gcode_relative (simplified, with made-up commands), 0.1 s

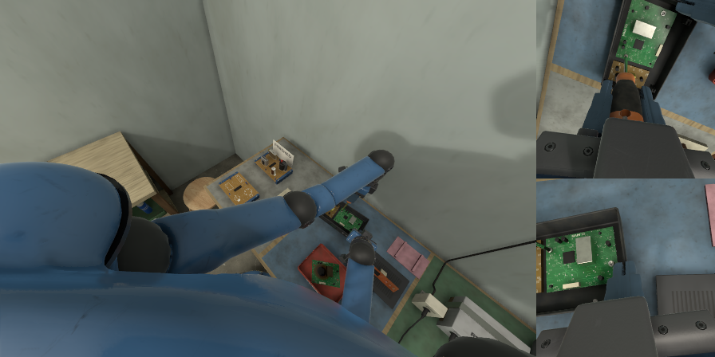R 444 -289 846, 62 -27 -74, -40 -92 0, 2. L 550 -207 963, 0 -1 -100, -96 29 0, 33. Base. Camera 98 22 1622, 54 17 -83, 30 -95 0

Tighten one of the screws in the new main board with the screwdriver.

T1 G91 G1 X0.4 Y-0.1 Z-0.3 A0.0 B0.0 C0.0 S0.0
T2 G91 G1 X0.0 Y0.0 Z0.0 A0.0 B0.0 C0.0 S23.0
